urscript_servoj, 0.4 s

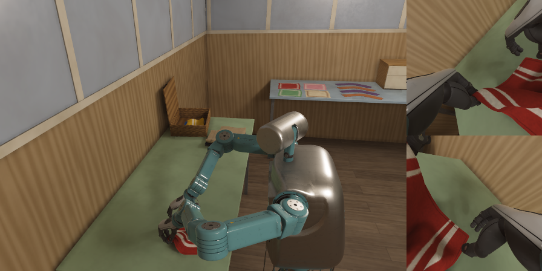R joints 104 11 -116 89 54 -60 92, 572 -11 47, -1 -1 -100, 100 6 -2, 42, tips 15 18 124, 21 75 125, 4 75 125. L joints 112 44 -116 111 53 -56 77, 553 179 98, 0 0 -100, -99 11 0, 0, tips 13 -45 124, 22 -48 125, 7 -50 125. Torso joints 253. Base. Camera 177 1078 1040, 21 -88 -43, -98 -22 -3
servoj([1.8086, 0.1879, -2.0165, 1.5508, 0.9432, -1.0542, 1.6013]) # right
rq_move(144) # right
set_thumb([0.015, 0.018, 0.124]) # right
set_index([0.021, 0.075, 0.125]) # right
set_middle([0.004, 0.075, 0.125]) # right
servoj([1.9510, 0.7643, -2.0296, 1.9423, 0.9268, -0.9765, 1.3474]) # left
rq_move(255) # left
set_thumb([0.013, -0.045, 0.124]) # left
set_index([0.022, -0.048, 0.125]) # left
set_middle([0.007, -0.050, 0.125]) # left
set_torso([0.253])
set_base([0.000, 0.000, 0.0000])

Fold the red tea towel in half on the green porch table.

servoj([1.7547, 0.1499, -2.0501, 1.4995, 0.8806, -1.0275, 1.6588]) # right
rq_move(143) # right
set_thumb([0.015, 0.019, 0.124]) # right
servoj([1.9460, 0.7637, -2.0311, 1.9397, 0.9226, -0.9731, 1.3496]) # left
set_thumb([0.020, -0.081, 0.103]) # left
set_index([0.018, -0.024, 0.111]) # left
set_middle([0.005, -0.037, 0.117]) # left
set_torso([0.254])
set_base([0.000, 0.000, -0.0001])
